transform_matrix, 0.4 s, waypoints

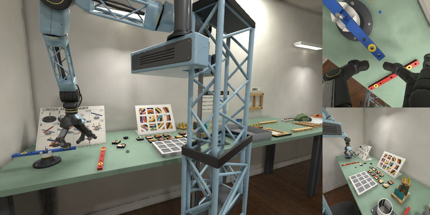R 564 368 86, 1 0 -100, 40 -91 0, 34, tips 0 -30 158, 30 124 157, 0 27 160, -30 122 160. Base. Camera -340 553 392, 72 -68 -12, -69 -73 0
matrix: 0.915 0.404 0.015 0.564 0.404 -0.915 0.003 0.368 0.015 0.003 -1.000 0.086; gripper: 0.034; thumb: 0.000 -0.030 0.158; index: 0.030 0.124 0.157; middle: 0.000 0.027 0.160; ring: -0.030 0.122 0.160
base: 0.000 0.000 0.000

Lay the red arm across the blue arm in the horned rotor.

matrix: 0.966 -0.258 0.002 0.502 -0.258 -0.966 -0.013 0.271 0.005 0.013 -1.000 0.056; thumb: 0.000 -0.029 0.158; ring: -0.030 0.126 0.156
